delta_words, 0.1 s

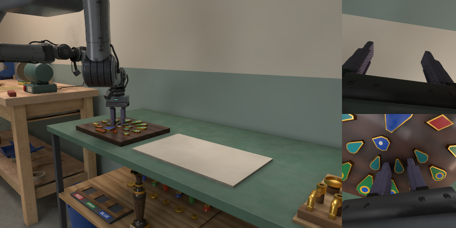R -236 291 1149, 0 100 -1, -100 0 8, 33. L -371 18 1392, 63 17 76, -77 -4 64, 94. Base. Camera 323, 0 21 98, 100 -1 0

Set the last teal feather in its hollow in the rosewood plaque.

R up 7 L right 0 B500500500
